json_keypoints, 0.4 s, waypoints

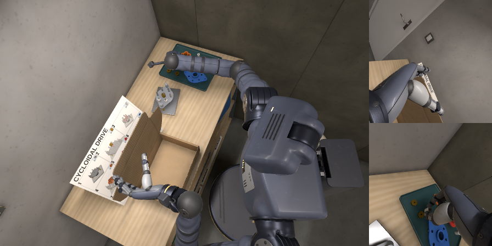R 442 -631 97, 2 -6 -100, 13 -99 6, 2, tips 15 34 124, 16 58 126, 6 45 65, -10 42 58, -22 41 52. L 491 7 448, 54 -84 -5, -80 -53 27, 96, tips 15 12 123, 21 -106 124, 4 -106 125, -13 -107 122, -28 -104 102. Base. Camera 232 179 1198, 11 -39 -91, -99 -3 -11
{"right": {"points": [440.4, -624.4, 216.7, 440.8, -620.3, 96.2, 443.7, -642.6, 97.6], "thumb": [15.2, 33.9, 124.1], "index": [16.2, 58.2, 125.6], "middle": [6.4, 44.6, 64.9], "ring": [-10.1, 41.9, 57.6], "little": [-21.6, 41.3, 52.4]}, "left": {"points": [426.6, 107.8, 454.5, 444.6, -23.9, 463.6, 537.8, 37.7, 432.4], "thumb": [15.1, 12.0, 123.1], "index": [21.1, -105.7, 124.2], "middle": [4.0, -106.2, 125.3], "ring": [-12.6, -106.9, 121.5], "little": [-28.2, -104.4, 102.2]}, "base": [0.0, 0.0, 0.000]}

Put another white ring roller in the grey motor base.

{"right": {"points": [452.6, -560.3, 247.5, 452.7, -556.6, 127.2, 451.9, -576.9, 128.2], "thumb": [17.4, 47.5, 120.0], "index": [18.4, 44.6, 120.6], "middle": [6.4, 45.0, 63.1], "ring": [-9.7, 42.2, 56.8], "little": [-21.6, 41.7, 51.2]}, "left": {"points": [426.5, 107.7, 454.7, 444.3, -24.1, 463.8, 537.6, 37.5, 432.6]}}
